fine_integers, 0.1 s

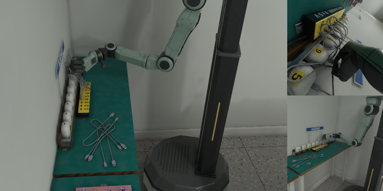R 743 92 138, 98 14 -13, -15 99 -2, 0, tips 21 47 129, 25 63 131, 8 54 76, -13 52 67. Base. Camera 91 1732 1114, 11 -82 -56, -99 -16 4
74318,9217,13754,-1426,16934,883,0,2070,4692,12896,2490,6335,13148,818,5376,7553,-1332,5190,6710,0,0,0

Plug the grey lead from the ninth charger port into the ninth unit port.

74322,9217,13344,-1425,16936,885,0,2240,5258,12607,2584,5754,12777,802,5331,7592,-1332,5190,6810,17,0,2
